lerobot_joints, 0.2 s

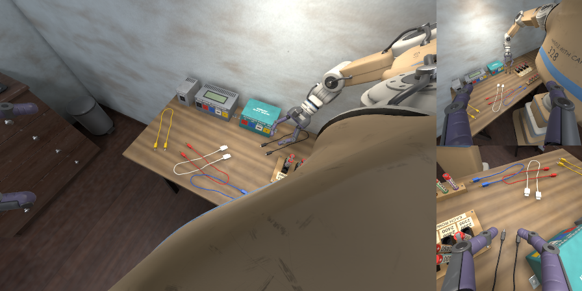R joints 54 83 -106 76 -32 48 96, 222 -476 932, 11 66 -75, 99 -12 4, 34, tips 0 -29 146, 0 22 147. L joints 70 44 -30 119 -74 35 169, 304 88 1331, -15 -89 -43, -99 17 0, 126, tips 0 75 146, 0 -74 147. Torso joints 658. Base. Head -38 59. Camera 68 -44 1511, 40 -32 -86, -62 -79 0
{"right_j1.pos": 54.2, "right_j2.pos": 83.3, "right_j3.pos": -105.8, "right_j4.pos": 76.3, "right_j5.pos": -32.3, "right_j6.pos": 48.2, "right_j7.pos": 95.7, "right_grip.pos": 27, "right_thumb_x.pos": 0.0, "right_thumb_y.pos": -28.5, "right_thumb_z.pos": 146.3, "right_index_x.pos": 0.0, "right_index_y.pos": 22.2, "right_index_z.pos": 146.9, "left_j1.pos": 70.2, "left_j2.pos": 43.7, "left_j3.pos": -30.4, "left_j4.pos": 118.6, "left_j5.pos": -73.7, "left_j6.pos": 34.6, "left_j7.pos": 169.4, "left_grip.pos": 100, "left_thumb_x.pos": 0.0, "left_thumb_y.pos": 74.6, "left_thumb_z.pos": 146.0, "left_index_x.pos": 0.0, "left_index_y.pos": -74.1, "left_index_z.pos": 146.5, "t1.pos": 657.5, "forward.pos": 0.0, "left.pos": 0.0, "turn_left.pos": 0.0, "pan.pos": -38.0, "tilt.pos": 58.9}

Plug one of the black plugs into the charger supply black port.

{"right_j1.pos": 48.3, "right_j2.pos": 75.4, "right_j3.pos": -107.7, "right_j4.pos": 65.7, "right_j5.pos": -28.2, "right_j6.pos": 51.2, "right_j7.pos": 94.2, "right_grip.pos": 12, "right_thumb_x.pos": 0.0, "right_thumb_y.pos": -18.0, "right_thumb_z.pos": 142.8, "right_index_x.pos": 0.0, "right_index_y.pos": 4.8, "right_index_z.pos": 140.4, "left_j1.pos": 70.2, "left_j2.pos": 43.7, "left_j3.pos": -30.4, "left_j4.pos": 118.6, "left_j5.pos": -73.7, "left_j6.pos": 34.7, "left_j7.pos": 169.4, "left_grip.pos": 100, "left_thumb_x.pos": 0.0, "left_thumb_y.pos": 74.6, "left_thumb_z.pos": 146.0, "left_index_x.pos": 0.0, "left_index_y.pos": -74.1, "left_index_z.pos": 146.5, "t1.pos": 657.5, "forward.pos": 0.0, "left.pos": -0.1, "turn_left.pos": 0.0, "pan.pos": -38.0, "tilt.pos": 58.9}
